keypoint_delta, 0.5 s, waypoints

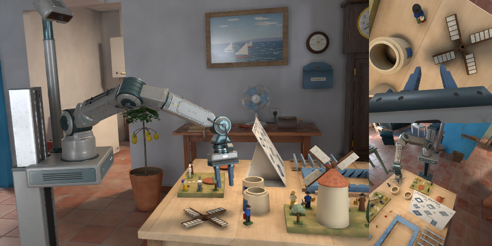R 139 437 1300, 5 99 -14, -94 0 -34, 41. Base. Camera 1347, -1 15 99, 100 4 0

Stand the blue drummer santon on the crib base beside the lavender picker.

R537518414537482468552483440 B500500500
